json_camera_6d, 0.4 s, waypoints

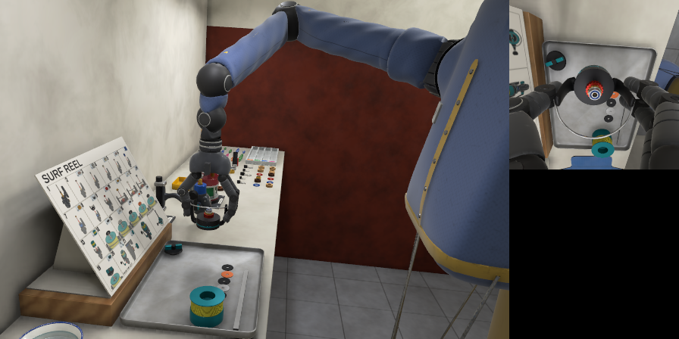R -128 117 1118, -6 96 28, 100 8 -5, 91, tips 0 -59 176, 15 55 178, -15 53 178. Base. Camera 578, 7 -96 -27
{"arm": {"position": [-0.128, 0.117, 1.118], "rotation": [0.065, -0.280, 0.958, 0.996, 0.077, -0.045], "gripper": 0.091, "thumb": [0.000, -0.059, 0.176], "index": [0.015, 0.055, 0.178], "middle": [-0.015, 0.053, 0.178]}, "base": [0.000, 0.000, 0.000]}

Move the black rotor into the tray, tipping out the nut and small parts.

{"arm": {"position": [-0.121, 0.154, 1.091], "rotation": [-0.066, -0.274, 0.960, 0.996, 0.039, 0.079], "gripper": 0.076, "thumb": [0.000, -0.039, 0.175], "index": [0.015, 0.035, 0.176], "middle": [-0.015, 0.035, 0.176]}, "base": [0.000, 0.000, 0.001]}
